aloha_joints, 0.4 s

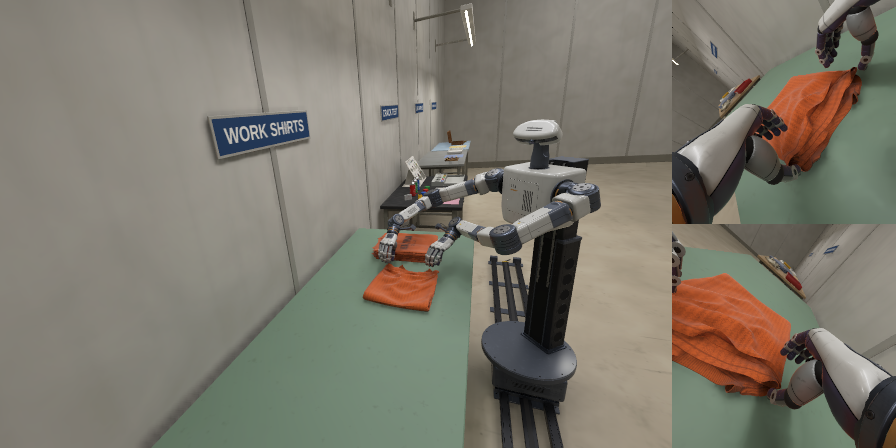R joints 62 47 -72 71 113 -33 -49, 691 -234 69, 23 24 -94, 65 68 34, 58, tips 15 10 124, 21 83 125, 4 83 125, -13 83 122, -27 86 109. L joints 70 -4 -100 91 18 -105 110, 526 -100 70, 32 9 -94, -91 -26 -33, 58, tips 15 -10 124, 21 -83 125, 4 -83 125, -13 -83 122, -28 -86 109. Torso joints 686. Base. Camera 1280 1080 795, -23 -92 -33, -95 28 -11
[1.223, -0.062, -1.739, 1.585, 0.308, -1.833, 1.918, 0.61, 0.015, -0.010, 0.124, 0.021, -0.083, 0.125, 0.004, -0.083, 0.125, -0.013, -0.083, 0.122, -0.028, -0.086, 0.109, 1.074, 0.823, -1.252, 1.232, 1.964, -0.574, -0.848, 0.60, 0.015, 0.010, 0.124, 0.021, 0.083, 0.125, 0.004, 0.083, 0.125, -0.013, 0.083, 0.122, -0.027, 0.086, 0.109, 0.686, 0.000, 0.000, 0.000]

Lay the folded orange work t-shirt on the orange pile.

[1.135, -0.078, -1.709, 1.514, 0.233, -1.821, 1.894, 0.60, 0.015, -0.010, 0.124, 0.021, -0.084, 0.125, 0.004, -0.084, 0.125, -0.013, -0.084, 0.122, -0.028, -0.086, 0.109, 1.036, 0.797, -1.248, 1.194, 1.975, -0.563, -0.890, 0.60, 0.015, 0.010, 0.124, 0.021, 0.083, 0.125, 0.004, 0.083, 0.125, -0.013, 0.083, 0.122, -0.027, 0.086, 0.109, 0.686, 0.000, 0.000, 0.000]
